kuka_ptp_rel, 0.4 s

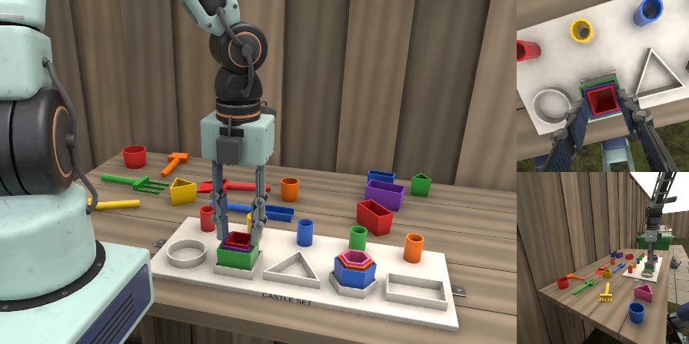R joints -23 15 -60 140 24 34 -55, 282 -160 842, 1 0 -100, -1 -100 0, 43. Torso joints 277. Base. Camera -315 -345 1202, 89 23 -39, 26 -97 1

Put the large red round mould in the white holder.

PTP_REL {A1 -2.92, A2 -1.73, A3 -2.45, A4 -0.42, A5 -2.98, A6 1.27, A7 3.09}
GRIP(52.0)
